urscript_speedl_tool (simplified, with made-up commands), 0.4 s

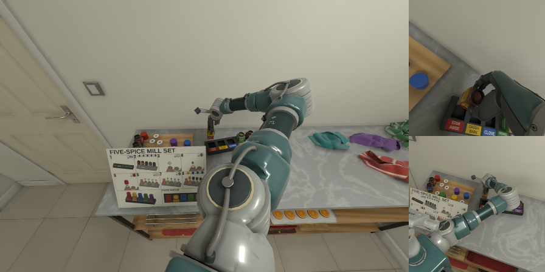R 39 574 629, -4 99 -16, -5 16 99, 39, tips 15 19 124, 24 72 126, 6 73 125, -10 43 56, -22 42 51. Base. Head -70 45. Camera 708, 0 71 71, 100 0 0

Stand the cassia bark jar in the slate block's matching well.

speedl(in_tool([-0.160, -0.041, 0.031, -0.09, 0.10, -0.36]), a=5)
rq_move(192)
set_thumb([0.000, 0.000, 0.000])
set_index([0.000, 0.000, 0.000])
set_middle([0.000, 0.000, 0.000])
set_ring([0.000, 0.000, 0.000])
set_little([0.000, 0.000, 0.000])
set_base([0.000, 0.000, 0.000])
set_head([0.00, 0.00])
